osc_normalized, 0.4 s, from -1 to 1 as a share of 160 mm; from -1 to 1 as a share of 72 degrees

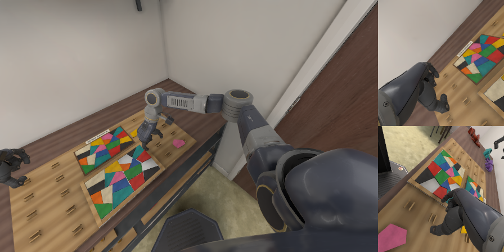R 486 22 894, 7 -15 -99, -42 89 -17, 50, tips 15 2 125, 15 90 125, 6 44 74, -10 40 66, -22 39 60. L 432 422 1007, 0 -1 -100, -98 -20 0, 31, tips 16 -15 108, 16 -79 108, 6 -43 74, -10 -40 66, -22 -39 59. Base. Camera 106 -24 1420, 61 -22 -76, -34 -94 0

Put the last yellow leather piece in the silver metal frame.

[-0.003, 0.000, -0.045, 0.000, 0.000, 0.000, -0.03, 0.000, 0.000, 0.000, 0.000, 0.000, 0.000, 0.000, 0.000, 0.000, 0.000, 0.000, 0.000, 0.000, 0.000, 0.000, 0.000, 0.000, 0.000, 0.000, 0.000, 0.000, 0.35, 0.000, 0.000, 0.000, 0.000, 0.000, 0.000, 0.000, 0.000, 0.000, 0.000, 0.000, 0.000, 0.000, 0.000, 0.000, 0.000, 0.000, 0.000]
